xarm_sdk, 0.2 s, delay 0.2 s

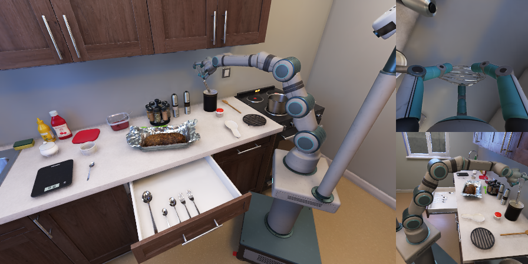R 781 -446 503, 84 -39 -38, 29 -26 92, 55, tips 0 -36 176, 30 17 177, -36 20 177. Camera 284 880 865, 30 -78 -55, -94 -35 -2
arm.set_servo_cartesian([781.2, -445.8, 503.3, 112.4, -5.8, 62.4])
arm.set_gripper_position(254)
arm.move_thumb(0.0, -36.2, 176.4)
arm.move_index(30.3, 17.3, 176.6)
arm.move_middle(-35.9, 20.0, 177.3)

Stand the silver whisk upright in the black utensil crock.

arm.set_servo_cartesian([760.3, -499.6, 446.4, 118.8, -19.1, 54.8])
arm.set_gripper_position(184)
arm.move_thumb(-1.0, -33.7, 175.3)
arm.move_index(18.2, 19.0, 173.4)
arm.move_middle(-14.7, 11.9, 168.7)
